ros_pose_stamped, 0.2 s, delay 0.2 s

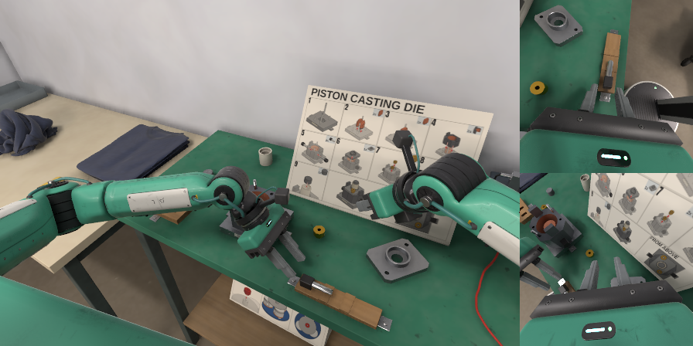R 609 -213 151, 49 46 -73, 68 -73 0, 30. L 488 -83 58, -13 -64 -76, -98 21 -1, 34. Base. Camera 89 -202 622, 73 32 -61, 34 -94 -9
right_pose: {position: {x: 0.6086, y: -0.2127, z: 0.1508}, orientation: {x: -0.866, y: -0.343, z: -0.339, w: 0.134}}
right_gripper: {position: 0.0299}
left_pose: {position: {x: 0.4876, y: -0.0826, z: 0.0581}, orientation: {x: 0.589, y: -0.728, z: 0.224, w: 0.269}}
left_gripper: {position: 0.0339}
base: {forward: 0.0000, left: 0.0000, turn_left: 0.000}

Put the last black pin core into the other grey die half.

right_pose: {position: {x: 0.6086, y: -0.2126, z: 0.1508}, orientation: {x: -0.866, y: -0.343, z: -0.339, w: 0.134}}
left_pose: {position: {x: 0.4855, y: -0.0873, z: 0.0522}, orientation: {x: 0.589, y: -0.728, z: 0.223, w: 0.269}}
base: {forward: 0.0001, left: 0.0000, turn_left: 0.000}
